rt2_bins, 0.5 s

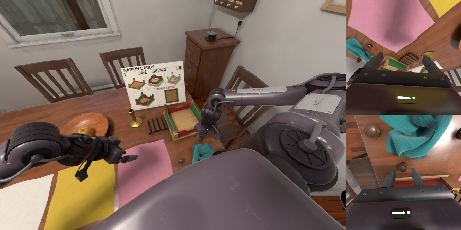R 293 -364 60, 0 0 -100, 22 98 0, 44. L 388 29 184, 17 -39 -91, 92 39 0, 110. Base. Head -33 52. Camera 117 -42 671, 51 -33 -79, -54 -84 0

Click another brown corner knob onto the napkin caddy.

0 128 128 123 128 128 128 154 128 128 128 128 128 128 0 128 128 128 128 128
